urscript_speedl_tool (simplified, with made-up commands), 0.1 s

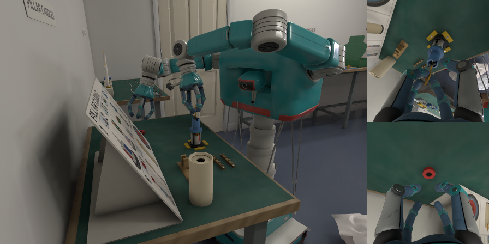R -192 284 881, -28 92 -29, 12 -26 -96, 42, tips 0 -27 123, 28 0 123, 0 28 123, -28 0 123. L 36 228 755, 16 91 -38, -28 41 87, 53, tips 0 39 123, 6 0 121, 0 -27 123, -5 0 120. Camera 366, -1 34 94, 100 3 0

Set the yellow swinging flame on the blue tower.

right: speedl(in_tool([0.000, 0.000, 0.000, 0.00, 0.00, 0.00]), a=5)
right: rq_move(170)
right: set_thumb([0.000, 0.000, 0.000])
right: set_index([0.000, 0.000, 0.000])
right: set_middle([0.000, 0.000, 0.000])
right: set_ring([0.000, 0.000, 0.000])
left: speedl(in_tool([-0.002, 0.003, 0.012, 0.02, 0.05, 0.02]), a=5)
left: rq_move(148)
left: set_thumb([0.000, 0.000, 0.000])
left: set_index([0.000, 0.000, 0.000])
left: set_middle([0.000, 0.000, 0.000])
left: set_ring([0.000, 0.000, 0.000])
